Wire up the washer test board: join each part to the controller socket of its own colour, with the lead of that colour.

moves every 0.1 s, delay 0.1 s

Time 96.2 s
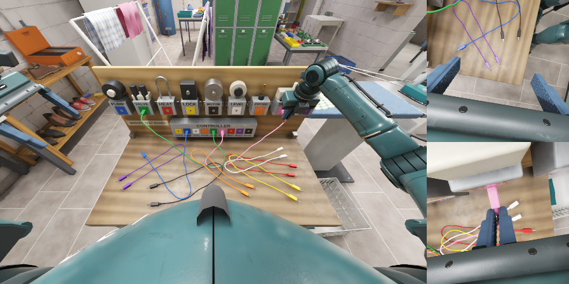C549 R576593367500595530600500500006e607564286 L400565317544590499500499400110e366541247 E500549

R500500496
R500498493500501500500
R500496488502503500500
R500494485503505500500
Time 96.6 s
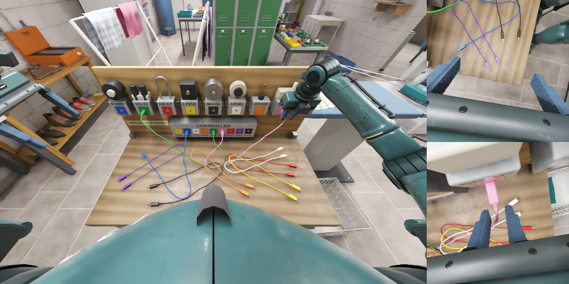C549 R576592364501595530600500499023e607564285 L400565317544590499500499400110e366541247 E500549

R501492484503508500500
R502491485503511500500
R503491488502515499500
R504492490501517499500
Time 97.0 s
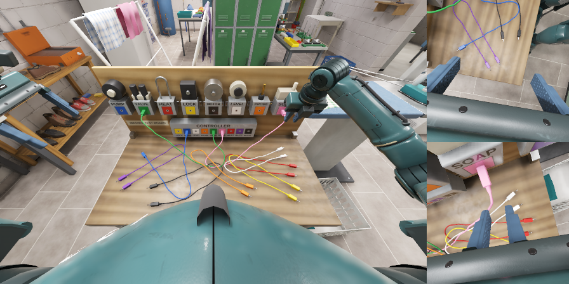C549 R577589358505594534599500485023e611565281 L400565317544590499500500400110e366541247 E500549

R504493491502518499500
R504495491502518499500
R505497490501518499500e501498500
R505498489501518499500e505490500
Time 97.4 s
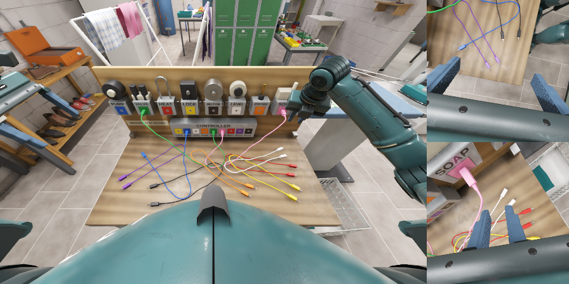C549 R578586354516593533591499459023e611565281 L400565317544590499500500400110e366541247 E500549

R505498489501518499500e508485499
R505498489501518499500e507485500
R505498489501518499500e505487501
R505499490501518498500e503489502
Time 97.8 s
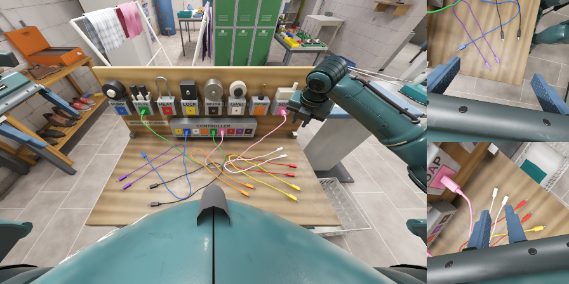C549 R581585349526592529576499435023e614560281 L400565317544590499500499400110e366541247 E500549

R504505493501516498500e501493502
R504514498501514499500e500495502
R503526504501510498500e499499502
R501536509502507498500e495507503
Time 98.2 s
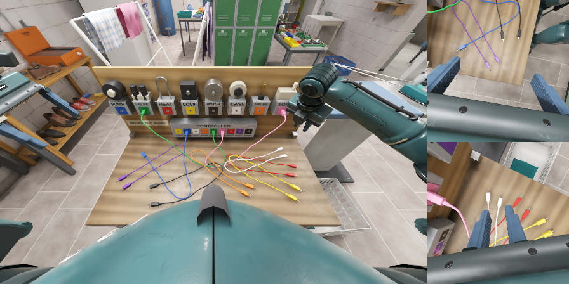C549 R582589347534591524559499419023e615557281 L400565317544590499500500400110e366541247 E500549

R500544514502504498500e491514504
R499548516502503498500
R499549517502503497500
R499549516502502497500
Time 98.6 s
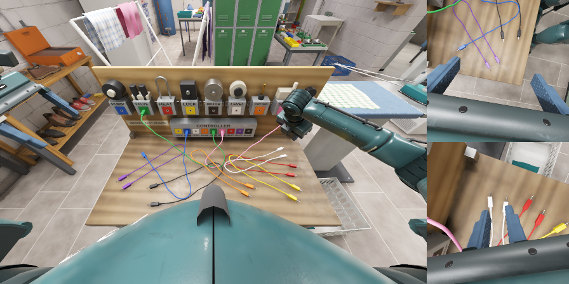C549 R582609353539589523553499415023e611562283 L400565317544590499500500400110e366541247 E500549

R499544515502502498500
R500537512502502498500
R500527509
R500517505
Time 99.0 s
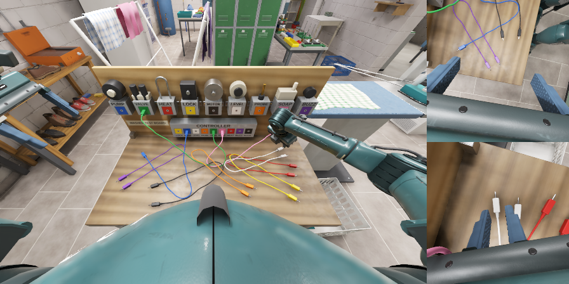C549 R582627359543587524550499414023e604570286 L400565317544590499500500400110e366541247 E500549

R500508503
R500503501500501500500
hold
R500500500500500500500
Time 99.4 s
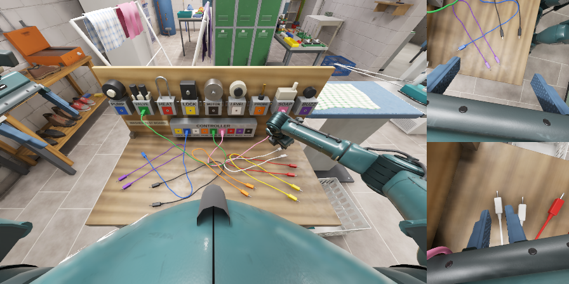C549 R582630360543587524550499413023e602572286 L400565317544590499500500400110e366541247 E500549

R500501500
R502504500500501500500
R504508501500503500500
R505514503501504500500
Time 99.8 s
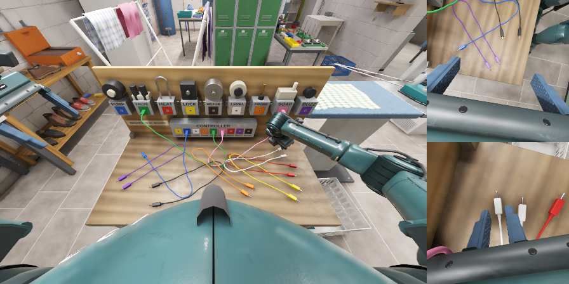C549 R583631360544587524549499413023e602572286 L400565317544590499500500400110e366541247 E500549

R505517504501504500500
R505517503500503500500
R504514502
R502510502
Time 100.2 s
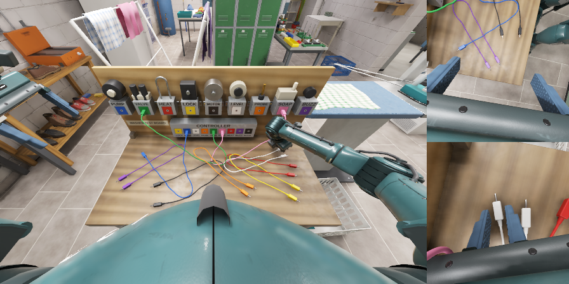C549 R585638361545587522544500410023e599574287 L400565317544590499500500400110e366541247 E500549

R502507501500500500500
hold
hold
R500500500500500500477
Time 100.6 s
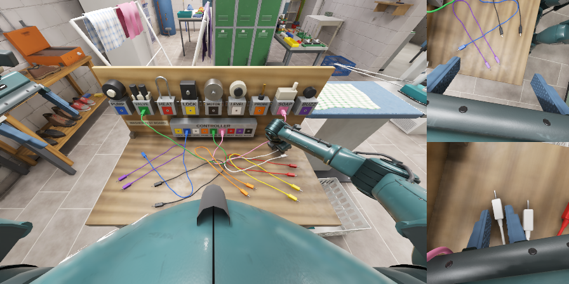C549 R586640362545587522544500410023e598575287 L400565317544590499500500400110e366541247 E500549

hold
R501501500
hold
hold
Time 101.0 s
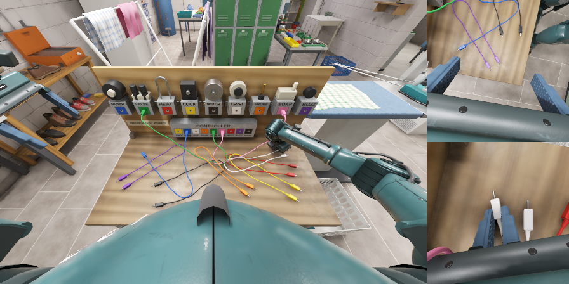C549 R586640362545587523544500410012e598575287 L400565317544590499500500400110e366541247 E500549

hold
R501495499
R501488496
R500477493
R500466490500499500500
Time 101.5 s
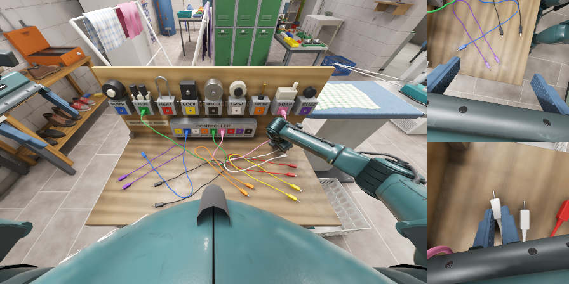C549 R586636360545587522544500410012e599575286 L400565317544590499500499400110e366541247 E500549

R500457488
R500453486500499500500
R500450485e517480496
R501449485499499499500e515478498
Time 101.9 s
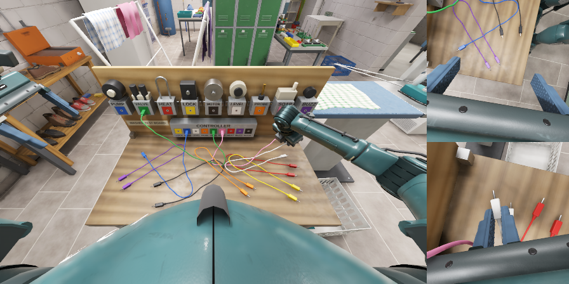C549 R586617355544586524546501411012e607569283 L400565317544590499500499400110e366541247 E500549

R501449485499499499500
R500451485500499500500
R496455485500498500500e508482500
R490463486499496500500e506478503
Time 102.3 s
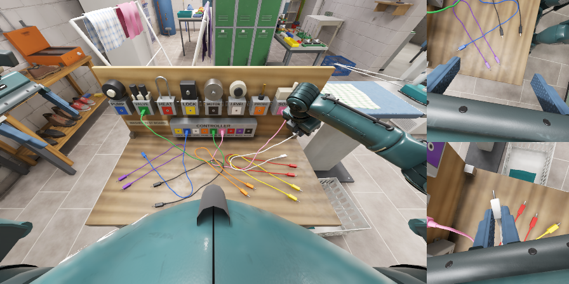C549 R585595348544586525548501412012e613561282 L400565317544590499500499400110e366541247 E500549

R480477487499495500500e501480507
R470491488500493500500e497482510
R460504489500490500500e490486515
R453511491500489500500e484486520
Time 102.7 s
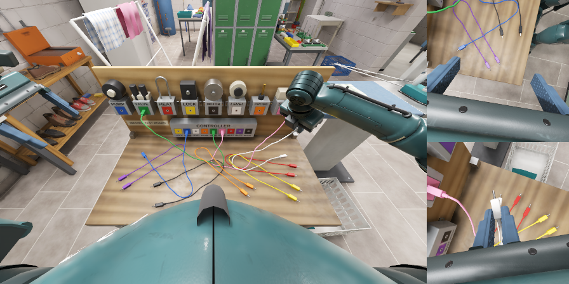C549 R575587342542586529556500417012e614552284 L400565317544590499500499400110e366541247 E500549

R451515493500489500500e480484523
R451515496499489500500e475490524
R451515497499488501500e471501522
R450515499500488501500e469508520
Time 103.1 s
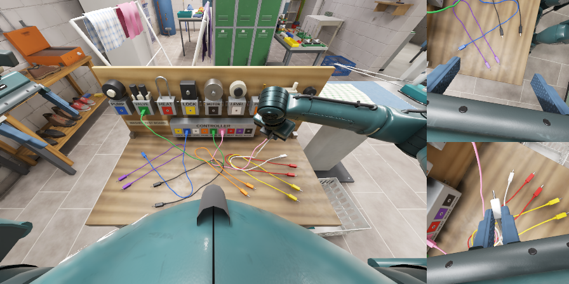C549 R553594340537586535569499428012e605547294 L400565317544590499500500400110e366541247 E500549

R450516500500489501500e466510519
R450515500500489500500e464509518
R449515500500488500500
R450515500500488501500
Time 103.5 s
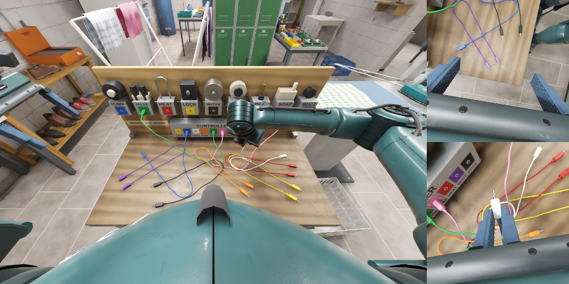C549 R531600340530586540581499441012e590550303 L400565317544590499500499400110e366541247 E500549

R450515500500488501500
R450515501500488501500e461506509
R451515504500488500500
R454514510500489500500
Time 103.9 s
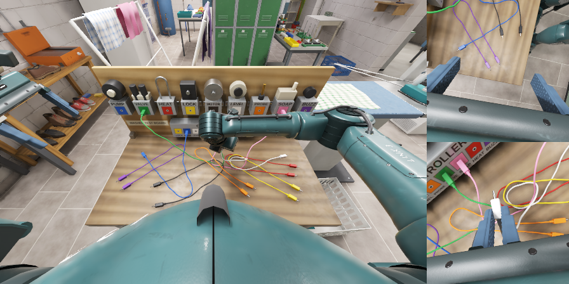C549 R509607340522587545590500457012e573554308 L400565317544590499500500400110e366541247 E500549

R456513518500489501500
R458513524500488501500
R462512529500488501500
R466512531501488501500
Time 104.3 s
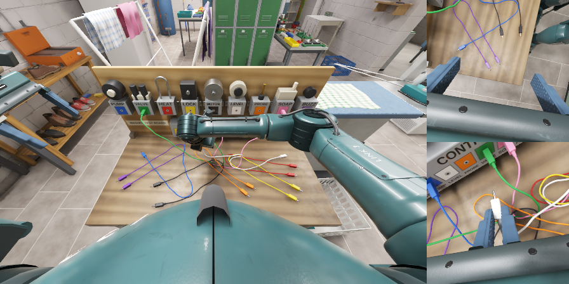C549 R490613349514587548596499473012e557557309 L400565317544590499500500400110e366541247 E500549

R474513530501488501500
R482514528500488500500
R491513523500489500500
R497512516501490501500
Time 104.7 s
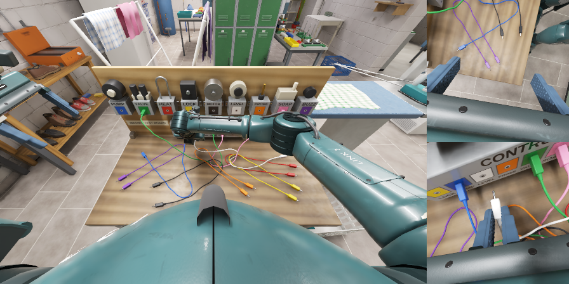C549 R479619361506587550599499490012e545558307 L400565317544590499500500400110e366541247 E500549

R500509510501493501500
R501506505500495500500
R501503502
hold
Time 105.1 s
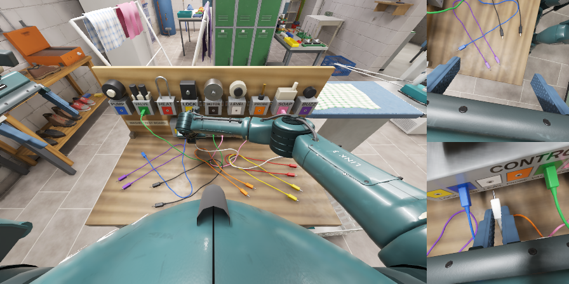C549 R479622365500586551600500500012e546560307 L400565317544590499500500400110e366541247 E500549

hold
hold
R499501502499501500500
R498501504498501501500
R498501505
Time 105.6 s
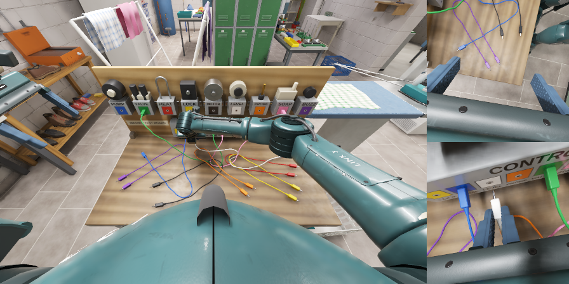C549 R479623366500587550600500499012e545560307 L400565317544590499500499400110e366541247 E500549

R499500505499500500500
R500500506
R500499506
R500500506
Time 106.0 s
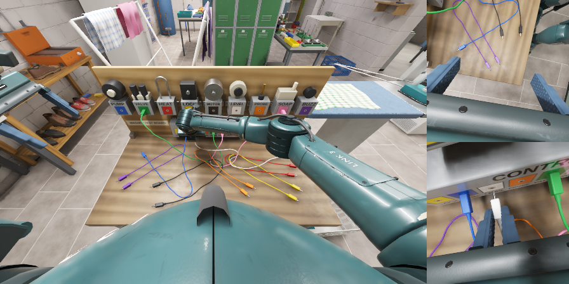C549 R479623368500587548600500499012e543560306 L400565317544590499500500400110e366541247 E500549

R500500506
R501500506
R501500508
R501501508
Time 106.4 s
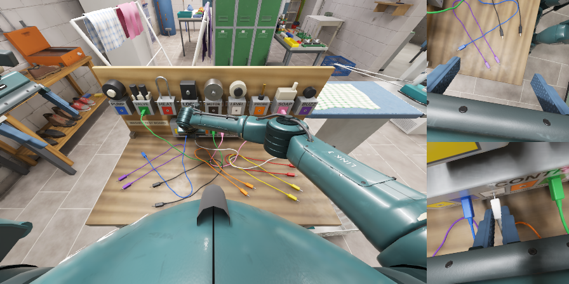C549 R478623370500588548600500499012e542560306 L400564317544590499500500400110e366541247 E500549

R501501510
R501501509
R501501511
R501501513
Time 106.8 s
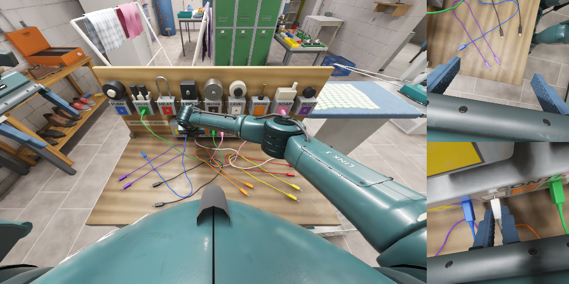C549 R478623372500588547600500499012e540560306 L400564317544590500500500400110e366541248 E500549

R501501515
R501501515
R500501501500500500500
R501501502502500501500
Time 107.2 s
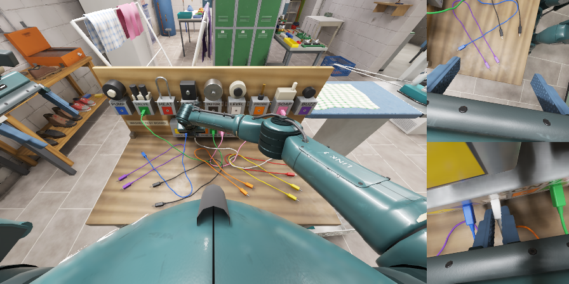C549 R478623373501589546600500499012e538560306 L400564317544590500500500400110e366541248 E500549

hold
R500501502
hold
hold
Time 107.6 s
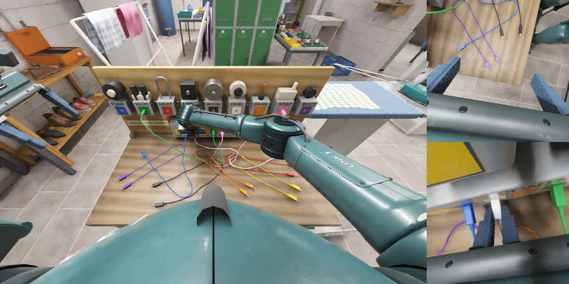C549 R478623372500588548600500499012e540560306 L400564317544590499500500400110e366541247 E500549

R501501500501500500500
R501501498
hold
R501500498
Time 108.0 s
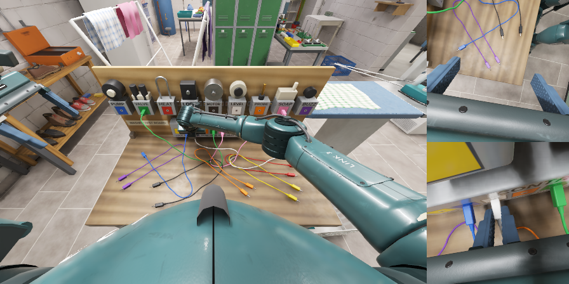C549 R479623372500587549600501499012e541560306 L400565317544590499500499400110e366541247 E500549

hold
hold
R500500498500500500511 L506502499500501500460
R500500499 L512505499500501500460
L522510499500502500460
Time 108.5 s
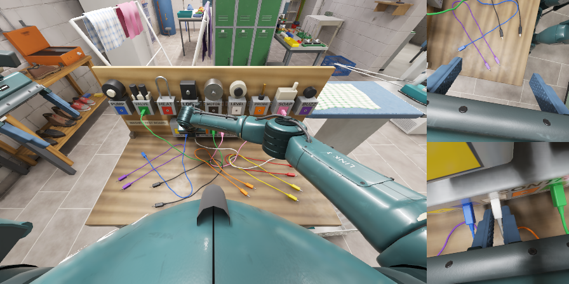C549 R478623372500587549600501499019e541560306 L402565317544590499499499400101e366541247 E500549

L531514500500503500460
R500497497499500499500 L539518500500504499460
R501494493499499499500 L544520499500504499460
R502489489499498500500 L546520499500505500460
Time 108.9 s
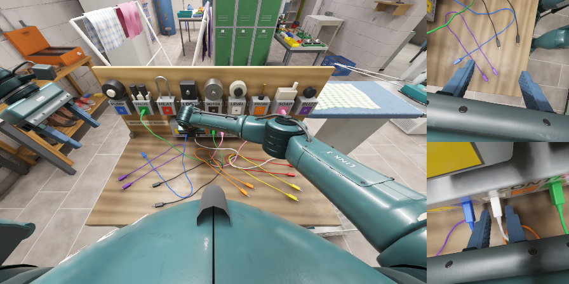C549 R478622371500588548600500499023e541560306 L416572317544590497494499400065e367544250 E500549

R504485485499497500500 L547520499500505500463
R510482482498494500500 L547520499500505499500
R518480481498491500500 L547521499500505499500
R528481482499489500500e547489504 L546520499500504500500
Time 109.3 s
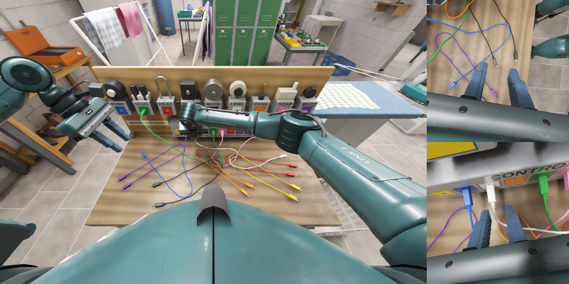C549 R482615364497588547600500507023e549558308 L437581316544589493486499401029e371553259 E500549

R536482482499487500500e553487501 L546520500500504500500
R541483483498485500500 L546520500500505499500
R543483483498484500540 L546521499500505499500
R545482483499483500540 L546521499500504499500
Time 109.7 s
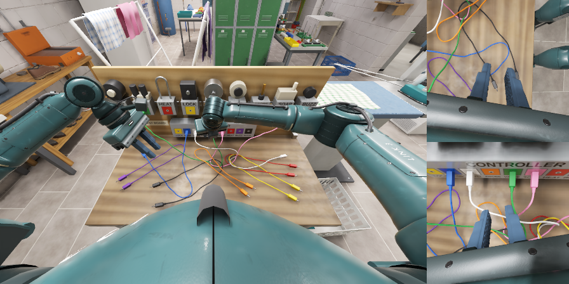C549 R497607356487589544596500527023e572553308 L458590316544589490479499402023e380563271 E500549

R545483483499484499540 L546520499501504500500
R544483483499484500540e550485478 L546520499500505500500
R544482483499483500540 L546520499500505499500e531514522
R544482483499484500540 L546520500500504499500
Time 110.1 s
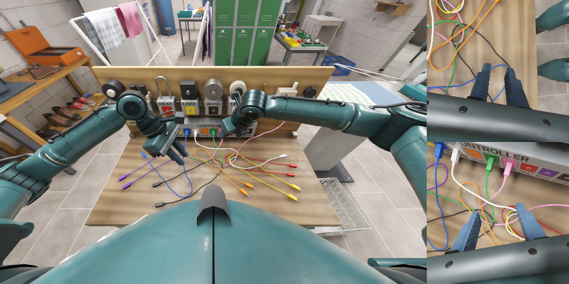C549 R517599348477589540587500550059e596548300 L478599315544589486472499404023e393572282 E500549

R544482483499484500540 L546520499500504500500
R544483483499484500537 L546520499500505500500
R544482483499484500500 L546520500501505499500
R544482483499483500500 L546521500501504499500
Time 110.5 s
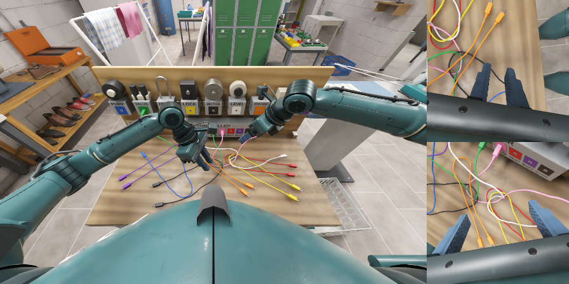C549 R536591341469589533572500569095e615543285 L499608314543589483465499406023e408578290 E500549

R544482484499483500500 L546521499500504499500
R544482483499484500500 L546520499500504500500
R545482483499484500500 L546520499500505500500
R545482483500483500500 L542522499500505499500
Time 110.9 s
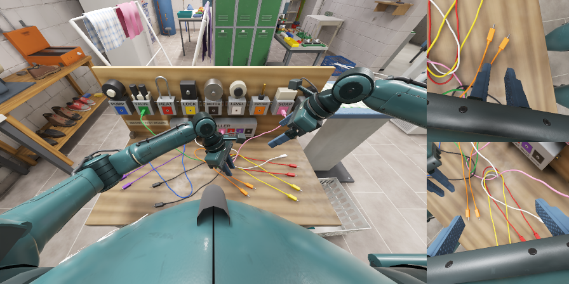C549 R556582333462589524553500585110e627539268 L519617314542589480459499409023e426582294 E500549

R544482484500483500500 L536523500500505498500
R544482483499483499500 L525523500500504498500
R544482483499483499500 L516522500499504498500
R544481484500484500500 L507517501499503498500
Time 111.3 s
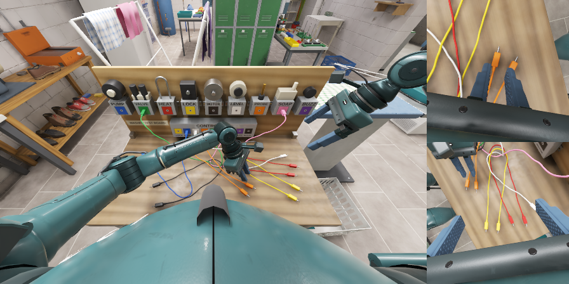C549 R576574325458590513530500595110e632537254 L533627313542588477452500412023e441584295 E500549

R544482484500484500500 L502511501500502498500
R540484485500485500500
R533487488500487500500 L499502500
R524491491499491499500
